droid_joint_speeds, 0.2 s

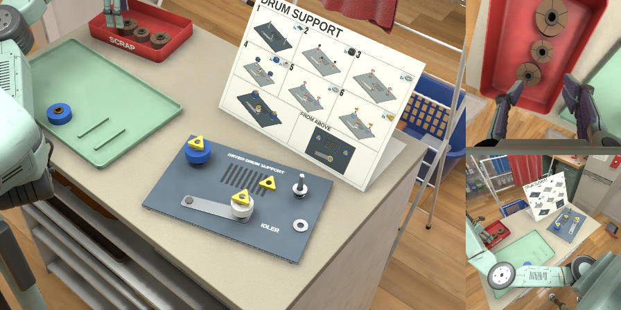R joints -61 106 80 58 82 106 60, 770 323 80, 0 0 -100, -86 -51 -1, 71. Torso joints 578. Base. Camera -75 -801 980, 52 44 -73, 65 -76 0

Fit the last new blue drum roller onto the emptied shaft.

[-0.75, 0.14, -0.06, 1.26, -0.45, -0.15, -1.06, 0.41, 0.006, 0.000, 0.000, 0.00]
